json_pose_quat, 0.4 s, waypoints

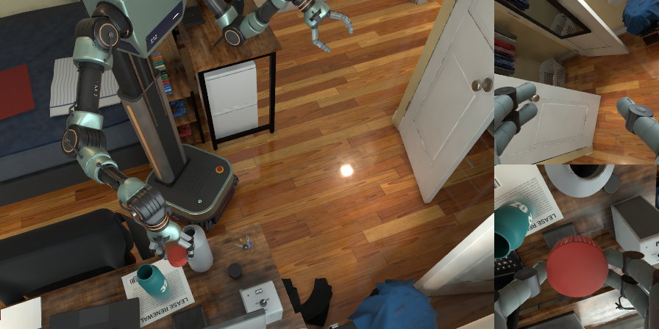R 513 -631 319, 22 -12 -97, 86 50 13, 50, tips 0 -35 145, 12 33 146, -12 33 146. L 681 224 511, 78 -3 -63, -56 -48 -68, 79, tips 0 49 145, 12 -48 147, -12 -48 147. Camera 910 -868 1352, -28 48 -83, 90 44 -5
{"right": {"position": [0.513, -0.631, 0.319], "rotation": [0.129, 0.501, 0.856, 0.003], "gripper": 0.050, "thumb": [0.000, -0.035, 0.145], "index": [0.012, 0.033, 0.146], "middle": [-0.012, 0.033, 0.146]}, "left": {"position": [0.681, 0.224, 0.511], "rotation": [0.211, -0.772, 0.466, -0.377], "gripper": 0.079, "thumb": [0.000, 0.049, 0.145], "index": [0.012, -0.048, 0.147], "middle": [-0.012, -0.048, 0.147]}}

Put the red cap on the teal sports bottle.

{"right": {"position": [0.417, -0.710, 0.303], "rotation": [0.128, 0.653, 0.737, -0.119], "gripper": 0.035, "thumb": [0.000, -0.019, 0.141], "index": [0.012, 0.019, 0.143], "middle": [-0.012, 0.019, 0.143]}, "left": {"position": [0.681, 0.224, 0.512], "rotation": [0.211, -0.772, 0.466, -0.376], "gripper": 0.080}}
